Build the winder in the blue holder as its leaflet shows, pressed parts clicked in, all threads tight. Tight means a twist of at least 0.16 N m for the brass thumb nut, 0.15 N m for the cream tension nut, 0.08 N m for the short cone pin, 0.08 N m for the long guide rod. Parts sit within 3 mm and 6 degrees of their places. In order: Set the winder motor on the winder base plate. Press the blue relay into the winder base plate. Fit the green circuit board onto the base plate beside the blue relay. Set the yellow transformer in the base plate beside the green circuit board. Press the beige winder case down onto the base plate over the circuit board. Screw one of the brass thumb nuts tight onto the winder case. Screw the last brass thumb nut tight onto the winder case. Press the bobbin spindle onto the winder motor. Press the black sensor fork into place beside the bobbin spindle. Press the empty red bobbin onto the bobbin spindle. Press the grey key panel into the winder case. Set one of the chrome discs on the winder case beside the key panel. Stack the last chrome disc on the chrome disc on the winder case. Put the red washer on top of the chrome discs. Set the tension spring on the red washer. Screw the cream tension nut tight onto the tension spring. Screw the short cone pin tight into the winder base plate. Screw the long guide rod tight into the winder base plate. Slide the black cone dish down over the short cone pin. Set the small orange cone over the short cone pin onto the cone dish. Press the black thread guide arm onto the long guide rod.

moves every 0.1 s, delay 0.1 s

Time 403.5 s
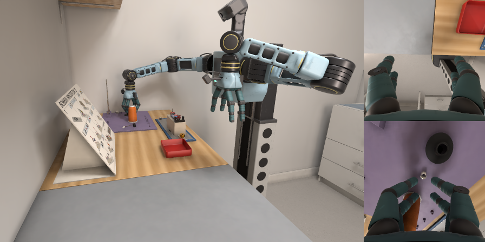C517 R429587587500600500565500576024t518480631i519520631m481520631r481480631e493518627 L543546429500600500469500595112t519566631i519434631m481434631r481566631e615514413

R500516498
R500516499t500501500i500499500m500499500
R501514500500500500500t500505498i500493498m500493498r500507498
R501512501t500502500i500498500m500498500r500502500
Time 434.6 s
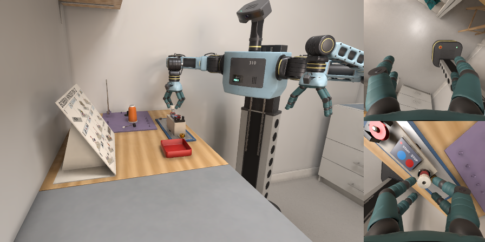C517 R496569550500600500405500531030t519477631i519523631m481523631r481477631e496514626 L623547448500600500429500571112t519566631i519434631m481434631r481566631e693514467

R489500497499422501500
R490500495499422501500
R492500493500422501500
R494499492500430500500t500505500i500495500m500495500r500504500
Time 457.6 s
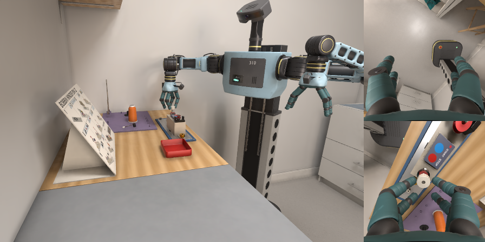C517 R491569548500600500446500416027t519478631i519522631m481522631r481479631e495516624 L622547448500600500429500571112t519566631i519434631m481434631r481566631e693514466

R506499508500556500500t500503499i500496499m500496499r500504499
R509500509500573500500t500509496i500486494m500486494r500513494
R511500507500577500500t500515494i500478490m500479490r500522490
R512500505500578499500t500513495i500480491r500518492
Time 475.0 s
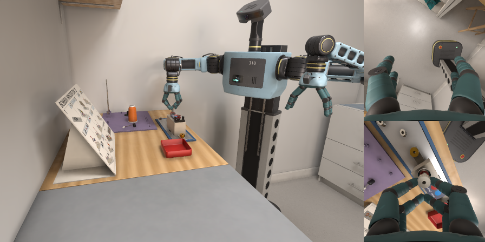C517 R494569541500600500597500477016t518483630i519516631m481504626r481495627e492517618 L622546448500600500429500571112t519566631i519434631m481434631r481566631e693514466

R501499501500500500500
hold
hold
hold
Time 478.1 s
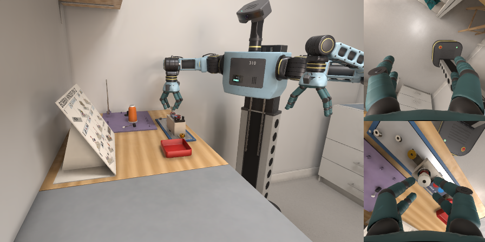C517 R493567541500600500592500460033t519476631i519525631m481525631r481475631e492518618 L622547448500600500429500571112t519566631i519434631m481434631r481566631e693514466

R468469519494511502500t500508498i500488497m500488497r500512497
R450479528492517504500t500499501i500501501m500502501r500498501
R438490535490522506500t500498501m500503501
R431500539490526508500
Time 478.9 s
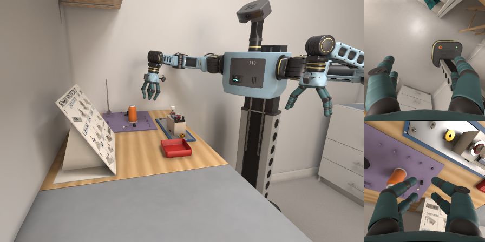C517 R459560560483598485565500424027t519478631i519521631m481522631r481479631e502513635 L622546449500600500429500571112t519566631i519434631m481434631r481566631e693514466

R429509539491533515500
R429509539492532516500
R429509539494532517500
R430510538496531517500
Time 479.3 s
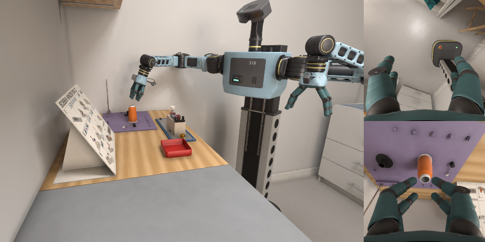C517 R436563573463592486534499406027t519478631i519522631m481522631r481478631e506513639 L622546448500600500429500571112t519566631i519434631m481434631r481566631e693514466

R431511537497530516500
R435516535498527515500
R442522531499524513500
R454529525500519511500
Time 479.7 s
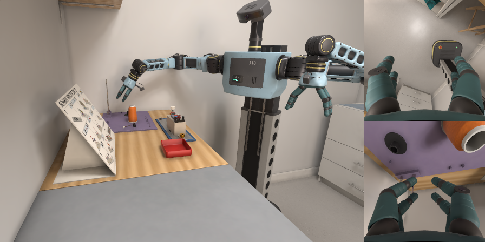C517 R413567587446584499502500400027t519478631i519522631m481522631r481478631e503514636 L622546448500600500429500571112t519566631i519434631m481434631r481566631e693514466

R467533517501515509500
R480532511501511508500
R490528505501508506500
R496519502e495503493
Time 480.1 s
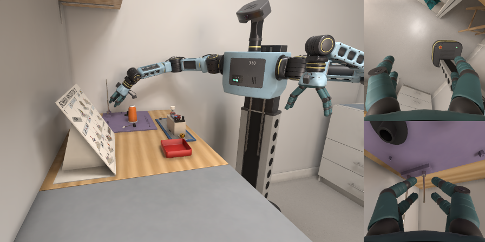C517 R402577593439579509484500401027t519478631i519522631m481522631r481478631e498518630 L622546449500600500429500571112t519566631i519434631m481434631r481566631e693514466

R500511500
R500503499500501501500
R501501500
hold
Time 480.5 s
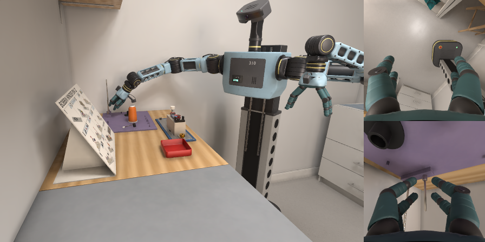C517 R401581593438578511482500402027t519478631i519522631m481522631r481478631e497519628 L622546449500600500429500571112t519566631i519434631m481434631r481566631e693514466

hold
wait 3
R495503500
R489507501
R483510502
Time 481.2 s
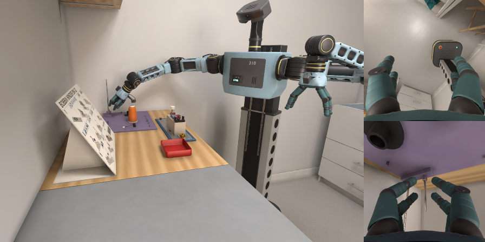C517 R401581593438578512481500402027t519478631i519522631m481522631r481478631e497519628 L622546449500600500429500571112t519566631i519434631m481434631r481566631e693514466

R480512503
R480511504
R481511504
R484509503
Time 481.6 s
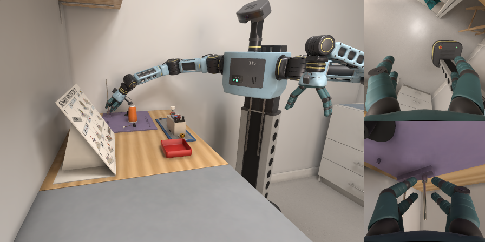C517 R395585594438578511481500402027t519478631i519522631m481522631r481478631e494522622 L622546449500600500429500571112t519566631i519434631m481434631r481566631e693514466

R487507502
R490504501
R494502501
R497501501
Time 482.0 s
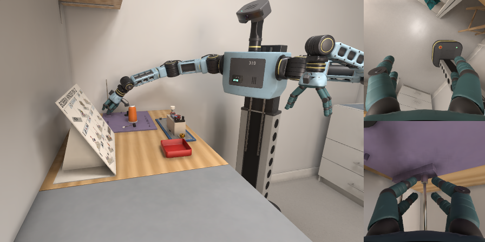C517 R389588595438578511481500402027t519478631i519522631m481522631r481478631e492524616 L622546449500600500429500571112t519566631i519434631m481434631r481566631e693514466

hold
hold
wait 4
Rt500505500i500495500m500496500r500505500
hold
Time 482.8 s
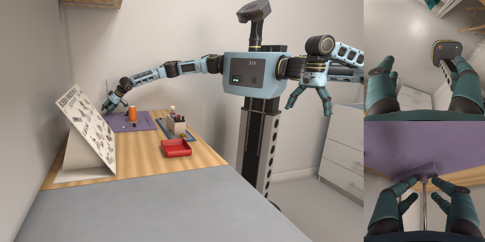C517 R388589595438578512481500402027t519478631i519522631m481522631r481478631e491525615 L622546449500600500429500571112t519566631i519434631m481434631r481566631e693514466

Rt500505500i500495500m500496500
Rt500505500i500495500m500496500r500505500
Rt500505500i500495500m500496500r500504500
Rt500505500i500495500m500496500r500504500
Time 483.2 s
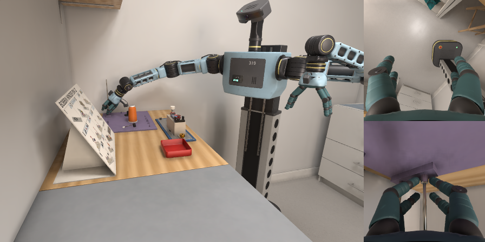C517 R388589595438578512481500402016t519484631i519516631m481518631r481483631e491525615 L622546449500600500429500571112t519566631i519434631m481434631r481566631e693514466

Rt500501500i500499500m500496500r500505500
Rm500496500
Rt500499499i500500499m500496500r500505500
Rm500496500r500505500
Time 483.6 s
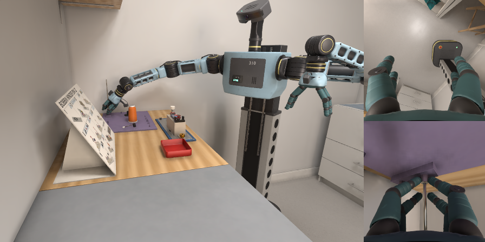C517 R388589595438578512481500402012t519486632i519515632m481513631r481489631e491525615 L622546449500600500429500571112t519566631i519434631m481434631r481566631e693514466

Rm500496500r500505500
Rm500496500r500505500
Rt500499500m500496500
Rm500495500
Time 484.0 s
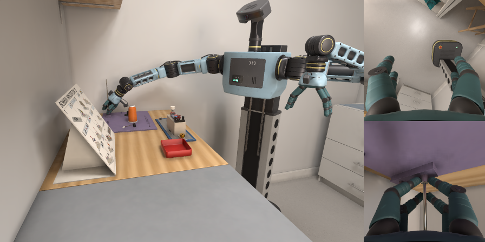C517 R388589595438578512481500402013t519485631i519515631m481509631r481494631e491525615 L622546449500600500429500571112t519566631i519434631m481434631r481566631e693514466

Rt500504499i500493498m500493497r500507497
Rt500512495i500481492m500482490r500518489
Rt500519491i500472485m500473482r500528481
Rt500519490i500471483m500472480r500529479
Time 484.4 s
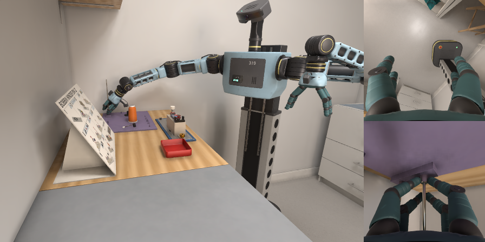C517 R388589595438578512481500402011t519486631i519513631m481507631r481495631e491525615 L622546449500600500429500571112t519566631i519434631m481434631r481566631e693514466

Rm500472481r500529480
hold
Rt500517492
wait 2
R501488500501499500500
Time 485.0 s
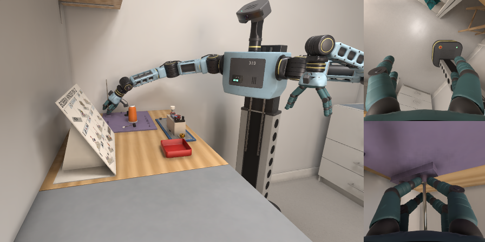C517 R388589595438578512481500402008t519488629i519512630m481506630r481496630e491525615 L622546449500600500429500571112t519566631i519434631m481434631r481566631e693514466

R503476499501496500500
R511462496501482500500
R522456493500466500500
R534459491500452500500
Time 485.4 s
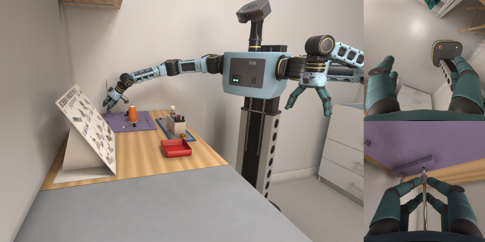C517 R390581594437578506491501400008t519488629i519512630m481506630r481496630e492522619 L622547448500600500429500571112t519566631i519434631m481434631r481566631e693514466

R542467490500443499500
R546479491500440499500
R546487491499438499500
R545493492499437499500
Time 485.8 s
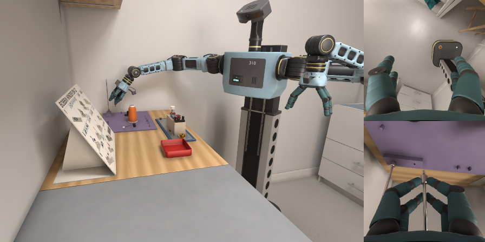C517 R403572590446579470550501413007t519488629i519512630m481506630r481496630e501516635 L623546449500600500429500571112t519566631i519434631m481434631r481566631e693514466

R545495492498437500500
R544497492498437500500
R545498492498437499500
R546499491498437499500
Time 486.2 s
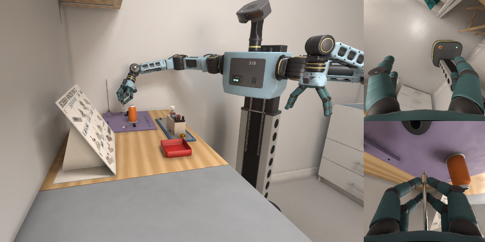C517 R418571587478579443594501465007t519488629i519512630m481506630r481496630e504515637 L622546449500600500429500571112t519566631i519434631m481434631r481566631e693514466

R548500490499437499500
R551501489499437499500
R556501488499438499500e485505475
R565501487500446498500
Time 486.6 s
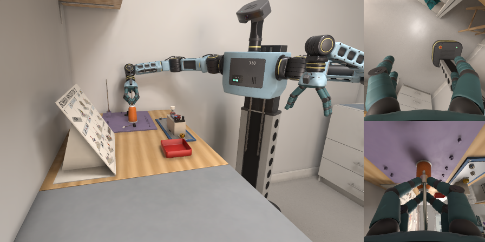C517 R434571583521578442594501534007t519488629i519512630m481506630r481496630e498518630 L622546449500600500429500571112t519566631i519434631m481434631r481566631e693514466

R573501486500457499500
R581502485500473499500
R586503486500486499500
R586505486
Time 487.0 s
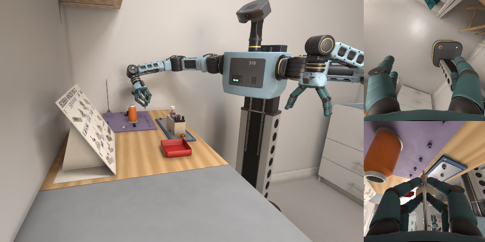C517 R457572577544579457570500572008t519488629i519512630m481506630r481496630e500517632 L622546449500600500429500571112t519566631i519434631m481434631r481566631e693514466

R582509487
R569516488e525493526
R555523491e518495516
R535526494e508501508
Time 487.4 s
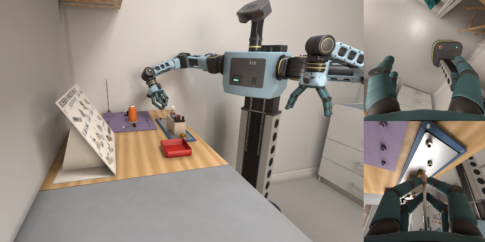C517 R482576572545579458568500574008t519488629i519512630m481506630r481496630e511512644 L623546449500600500429500571112t519566631i519434631m481434631r481566631e693514466

R520526498e501502501
R508519500e498502498
R503511500
hold
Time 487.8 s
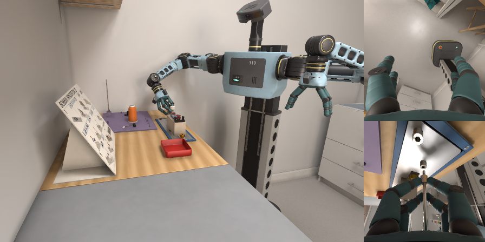C517 R489584571546578458568499574007t519488629i519512630m481506630r481496630e512512646 L622546449500600500429500571112t519566631i519434631m481434631r481566631e693514466

R501501500
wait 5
R501500500
R501501500499500500500i500471482
R500503500
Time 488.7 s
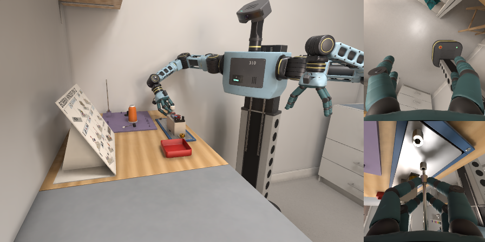C517 R489584571546578458568499574007t519488629i519512630m481506630r481496630e512512645 L622546449500600500429500571112t519566631i519434631m481434631r481566631e693514466

R500503501
R500503501
R501502501
hold
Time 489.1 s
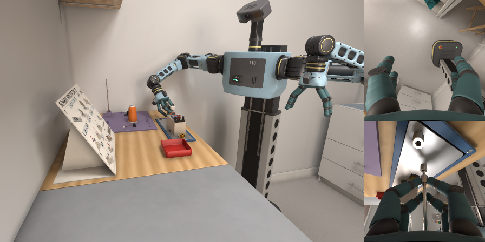C517 R488585571547577457568500574007t519488629i519512630m481506630r481496630e512512645 L622546449500600500429500571112t519566631i519434631m481434631r481566631e693514466

R502500500
R502500499
R502500499
hold
